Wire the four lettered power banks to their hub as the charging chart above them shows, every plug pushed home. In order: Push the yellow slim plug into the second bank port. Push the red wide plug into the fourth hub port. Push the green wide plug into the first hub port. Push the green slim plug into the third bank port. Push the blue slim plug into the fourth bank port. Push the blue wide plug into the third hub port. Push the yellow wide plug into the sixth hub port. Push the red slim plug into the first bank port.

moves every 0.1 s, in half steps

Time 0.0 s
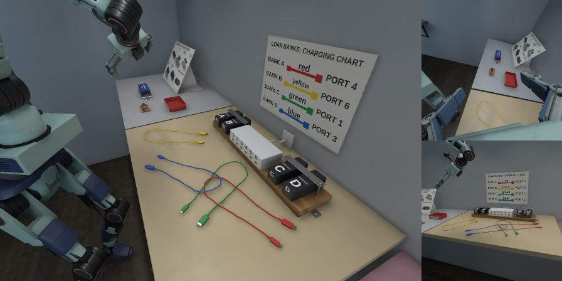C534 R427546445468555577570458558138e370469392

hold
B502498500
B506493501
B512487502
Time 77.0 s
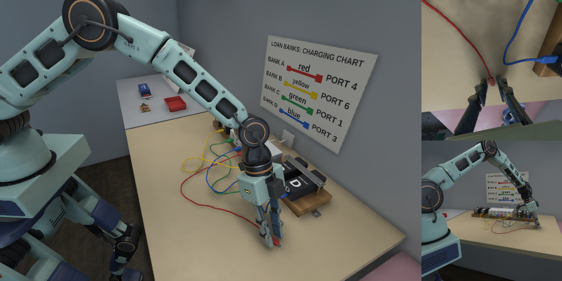C534 R536625324523593471579500561027e450510358

R500506500
R500506500500500502490
R500506500500500502490
R500506500500500500490
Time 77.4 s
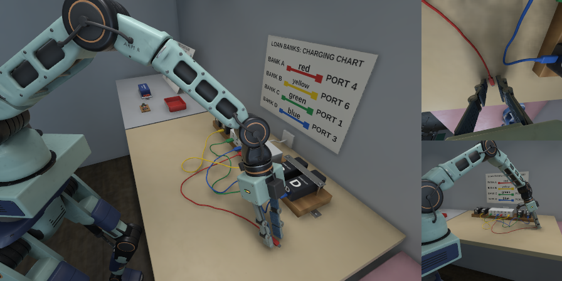C534 R536625324523593471579500561027e450510357

hold
hold
R500506500500500502490
R498504500500500502492
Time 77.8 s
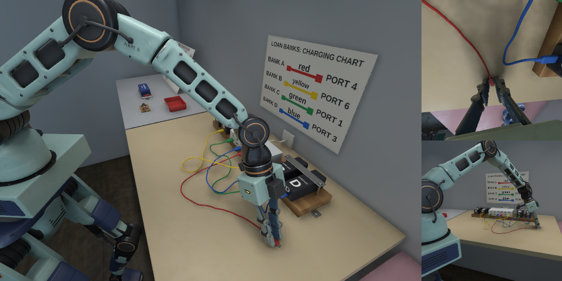C534 R536625324523593471579500561017e450510357

R498504500500500500492
R498504500500500500487
hold
hold
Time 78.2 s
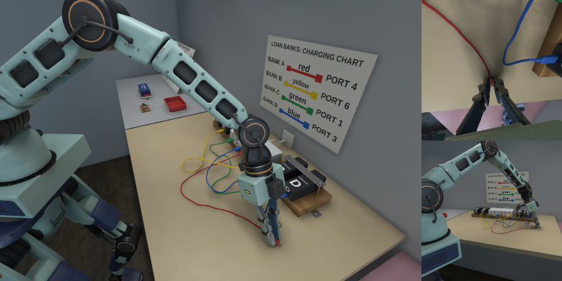C534 R536625324523593471579500561011e450510357

hold
R496486504500498502500
R495464509500494502500
R490430523502486502500
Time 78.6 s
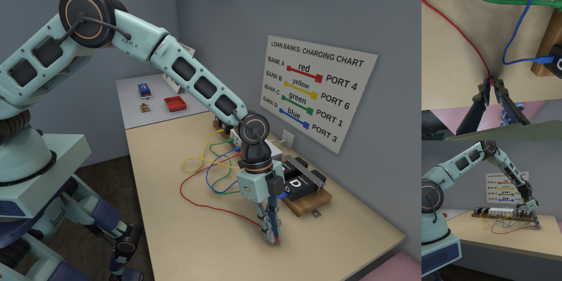C534 R536622325523593471578500563011e448507357

R484412540503478506500
R474420563503472506500
R466446584503472506500
R460472598503472506500
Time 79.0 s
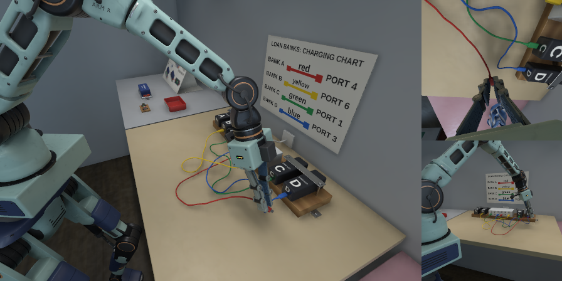C534 R530606338525594478564501577011e438494359

R458490601503472506500
R458498603504470504500
R456498605504470504500
R456498603502472504500
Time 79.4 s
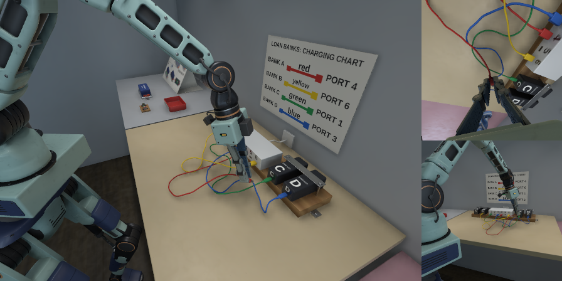C534 R521604360527595486545501589011e431487364

R458500603502472502500
R458500605502470502500
R458498603502472502500
R458500603504472502500e481488514
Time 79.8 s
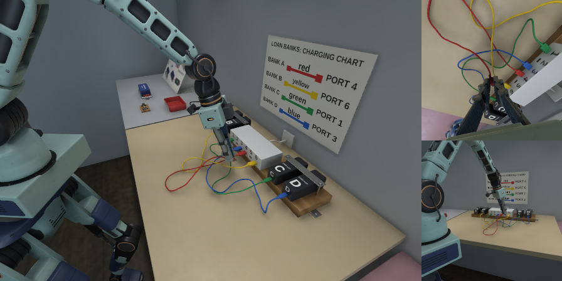C534 R511604383529596492525500597011e425483370

R458500603502472500500e481490514
R458500599502472500500e482492520
R458500601502470500500e482494524
R458500605502470498500e486498525
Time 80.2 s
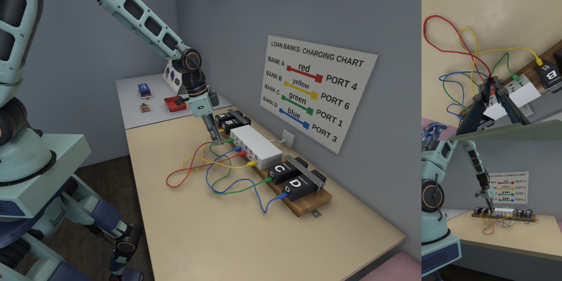C534 R502604406530595500503499600011e421482374

R460504604502472496500
R464508604502472496500
R466512608502470496500
R468514608502470496500
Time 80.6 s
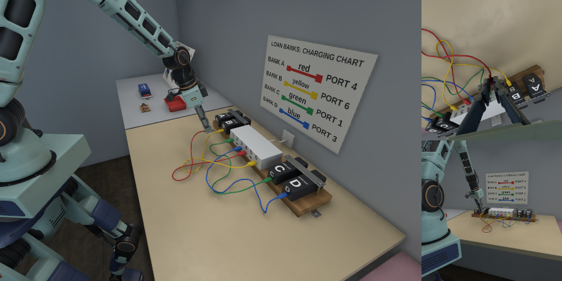C534 R494606429532594507481499598011e419483382

R472518603502472496500
R483524592502474496500
R494530577502478496500
R503528548502486496500
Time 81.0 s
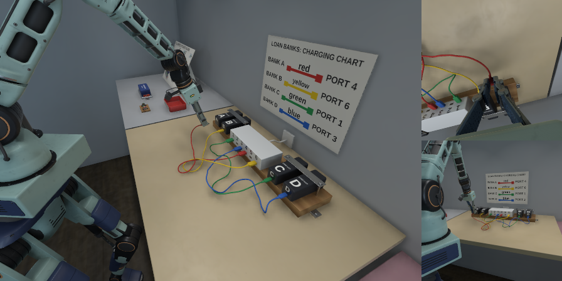C534 R489611449533594514462499593011e421488391

R508522523502492498500
R509512507
R508506501
hold
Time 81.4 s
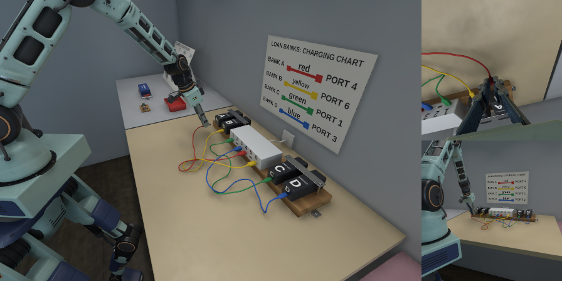C534 R491614452533593516459499591011e423491393

hold
R500500500500500498500
hold
hold
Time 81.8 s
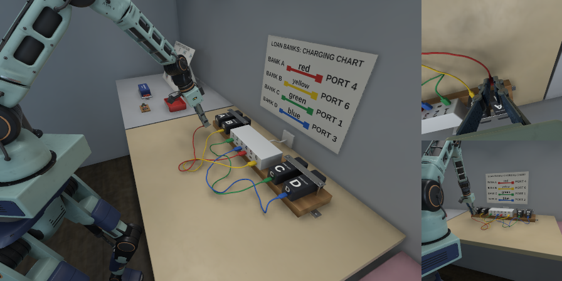C534 R491614452534593516459499591011e423491393

hold
hold
R517498508
R532496515
R531500513
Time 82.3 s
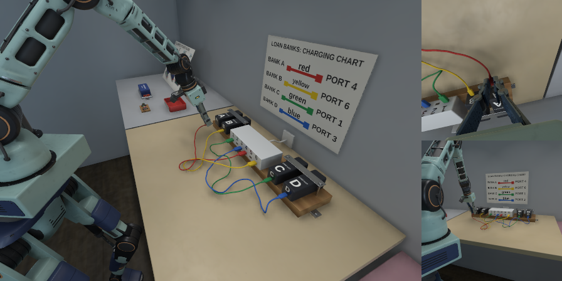C534 R495614454534593515459500591011e425493393

R521502510
R513502507
R511504505
R513502505
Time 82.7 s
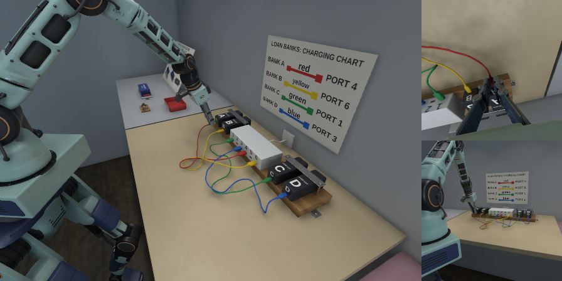C534 R498614455533593515459500591011e427496394

R517498506
R519498508
R523498510
hold
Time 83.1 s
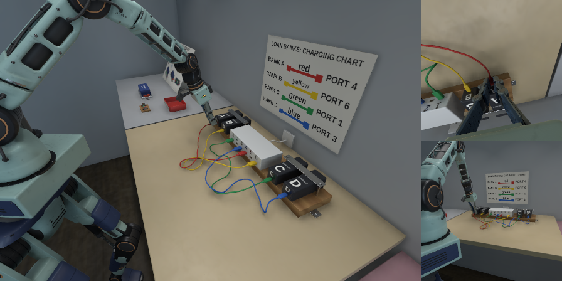C534 R500614456532594514459500591011e429498394

hold
R504498502
R496498498
R494498497
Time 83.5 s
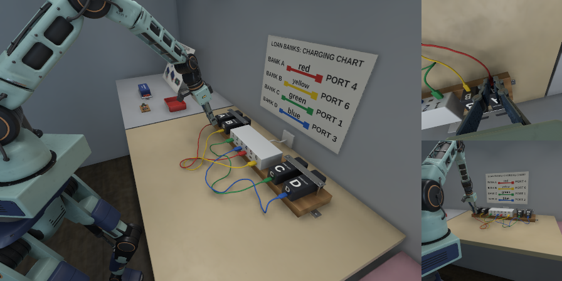C534 R500614456533593516459499591011e428496394

hold
hold
R494498499500500502510
R494498499500500500509
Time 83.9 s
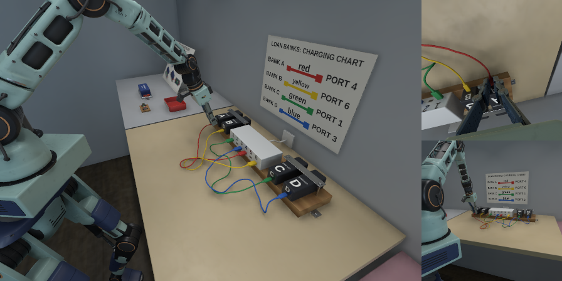C534 R499614456533593516459499591014e428496394

hold
hold
R500498498
R496482496
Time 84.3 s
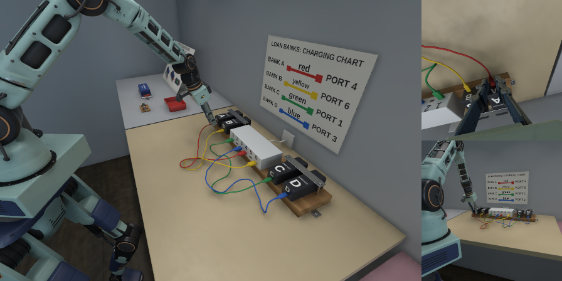C534 R499614456534593516459499591020e427496394

R489464491500500502540
R484438478500500502540
R480418462498500502540
R481410450498500502540
